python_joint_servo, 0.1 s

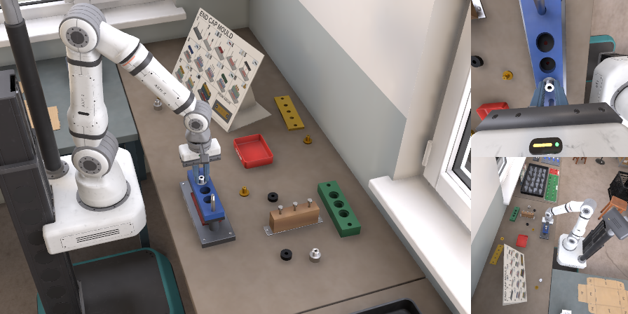R joints 22 -1 139 0 41 67, 344 -115 847, 0 0 -100, -100 -1 0, 18. Torso joints 353. Base. Camera 69 -1370 2015, 22 73 -65, 96 -29 0
arm.servo_j([0.386, -0.010, 2.431, 0.003, 0.721, 1.177])
arm.gripper.move(0.018)
torso.move(0.353)
base.move(0.000, 0.000, 0.000)

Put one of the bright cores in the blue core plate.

arm.servo_j([0.386, -0.007, 2.435, 0.003, 0.714, 1.177])
arm.gripper.move(0.031)
